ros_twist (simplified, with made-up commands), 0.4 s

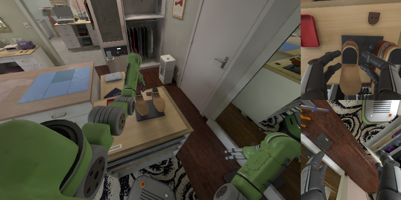R 423 -420 99, 0 0 -100, 0 100 0, 126, tips 18 -74 147, 18 74 147, -18 74 147, -18 -74 147. L 659 332 220, 0 -1 -100, 56 -83 1, 51, tips 18 34 146, 18 -33 146, -18 -33 146, -18 33 146. Base. Head 20 47. Camera 111 28 766, 64 23 -73, 34 -94 0

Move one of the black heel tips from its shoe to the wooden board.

right_twist: {linear: {x: -0.001, y: 0.000, z: 0.001}, angular: {x: 0.00, y: 0.00, z: 0.00}}
right_gripper: {position: 0.126}
right_thumb: {thumb_x: 0.000, thumb_y: 0.000, thumb_z: 0.000}
right_index: {index_x: 0.000, index_y: 0.000, index_z: 0.000}
right_middle: {middle_x: 0.000, middle_y: 0.000, middle_z: 0.000}
right_ring: {ring_x: 0.000, ring_y: 0.000, ring_z: 0.000}
left_twist: {linear: {x: -0.001, y: 0.013, z: 0.000}, angular: {x: 0.02, y: 0.00, z: 0.01}}
left_gripper: {position: 0.053}
left_thumb: {thumb_x: 0.000, thumb_y: 0.000, thumb_z: 0.000}
left_index: {index_x: 0.000, index_y: 0.000, index_z: 0.000}
left_middle: {middle_x: 0.000, middle_y: 0.000, middle_z: 0.000}
left_ring: {ring_x: 0.000, ring_y: 0.000, ring_z: 0.000}
cmd_vel: {linear: {x: 0.000, y: 0.000}, angular: {z: 0.000}}
head: {pan: 0.00, tilt: 0.00}
